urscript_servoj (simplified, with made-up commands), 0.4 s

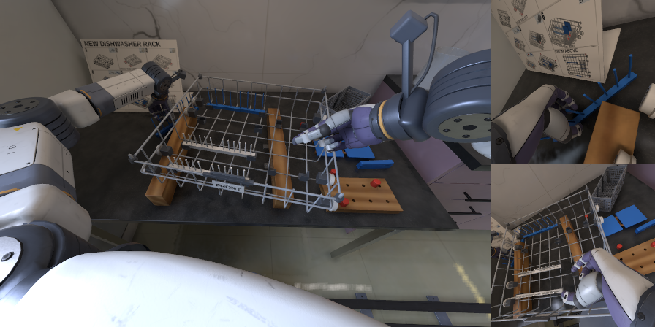R joints 86 47 -62 133 83 -75 128, 415 -19 259, -14 81 -57, 84 -20 -50, 27, tips 16 18 125, 15 76 126, 7 43 74, -10 40 66, -21 39 60. L joints 83 58 -90 70 61 -78 82, 627 518 40, -5 -15 -99, -41 -90 15, 29, tips 15 -25 124, 21 -68 125, 4 -69 126, -12 -69 122, -27 -72 109. Torso joints 566. Base. Camera 122 21 511, 59 17 -79, 28 -96 0
right: servoj([1.4988, 0.8212, -1.0872, 2.3133, 1.4453, -1.3147, 2.2363])
right: rq_move(183)
right: set_thumb([0.016, 0.018, 0.125])
right: set_index([0.015, 0.076, 0.126])
right: set_middle([0.007, 0.043, 0.074])
right: set_ring([-0.010, 0.040, 0.066])
right: set_little([-0.021, 0.039, 0.060])
left: servoj([1.4551, 1.0160, -1.5654, 1.2201, 1.0577, -1.3590, 1.4326])
left: rq_move(178)
left: set_thumb([0.015, -0.025, 0.124])
left: set_index([0.021, -0.068, 0.125])
left: set_middle([0.004, -0.069, 0.126])
left: set_ring([-0.012, -0.069, 0.122])
left: set_little([-0.027, -0.072, 0.109])
set_torso([0.566])
set_base([0.000, 0.000, 0.0000])

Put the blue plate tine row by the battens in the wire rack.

right: set_thumb([0.015, 0.018, 0.125])
right: set_index([0.015, 0.077, 0.126])
left: servoj([1.4131, 1.0071, -1.5663, 1.2049, 1.0453, -1.3174, 1.4464])
left: rq_move(177)
left: set_thumb([0.015, -0.024, 0.125])
left: set_index([0.021, -0.069, 0.125])
left: set_middle([0.004, -0.068, 0.125])
